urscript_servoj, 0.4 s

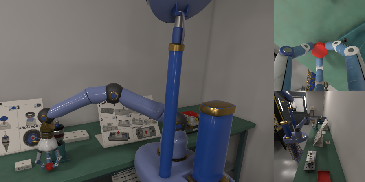R joints -65 59 -2 58 2 62 131, 329 552 40, 0 1 -100, 37 -93 -1, 32, tips 0 -22 146, 21 12 146, -23 14 146. Torso joints 585. Base. Camera -635 682 641, 82 -52 -23, -53 -85 5
servoj([-1.1296, 1.0306, -0.0299, 1.0169, 0.0358, 1.0868, 2.2929])
rq_move(197)
set_thumb([0.000, -0.022, 0.146])
set_index([0.021, 0.012, 0.146])
set_middle([-0.023, 0.014, 0.146])
set_torso([0.585])
set_base([0.000, 0.000, 0.0000])

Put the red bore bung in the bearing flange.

servoj([-1.1222, 0.7462, -0.0361, 1.4190, 0.0370, 0.9717, 2.2701])
rq_move(223)
set_thumb([0.000, -0.009, 0.141])
set_index([0.006, 0.004, 0.139])
set_middle([-0.007, 0.003, 0.139])
